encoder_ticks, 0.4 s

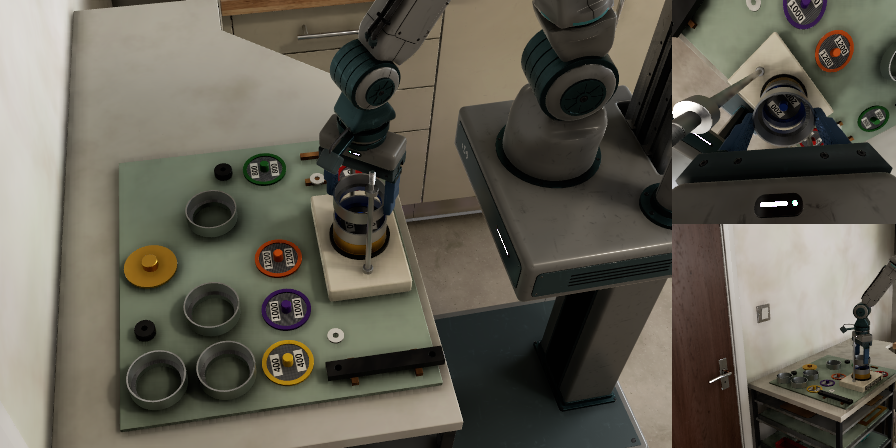R joints 1 9 16 135 -4 36 -36, 382 77 135, 0 0 -100, 80 -60 0, 79. Torso joints 610. Base. Camera 580 893 1059, -13 -63 -76, -98 19 0
2064,2152,2229,3589,2001,2455,1641,79,610,0,0,2048

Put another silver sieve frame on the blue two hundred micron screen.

2058,2177,2224,3598,1986,2422,1656,69,610,0,0,2048
